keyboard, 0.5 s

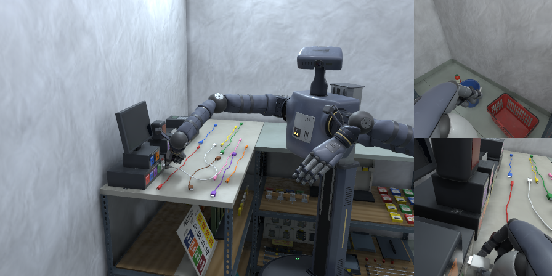R -187 599 1575, -47 87 17, 32 -2 95, 2, tips 9 36 122, 16 63 126, 7 45 62, -10 43 56, -21 41 51. L 318 436 1089, -36 86 35, 70 0 71, 96, tips 15 12 123, 21 -106 124, 4 -106 125, -13 -107 122, -28 -104 102. Base. Camera 636, 0 29 96, 100 0 0

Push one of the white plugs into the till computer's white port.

R> d7 r1 x2 thumb -8 -24 11 index -5 30 15
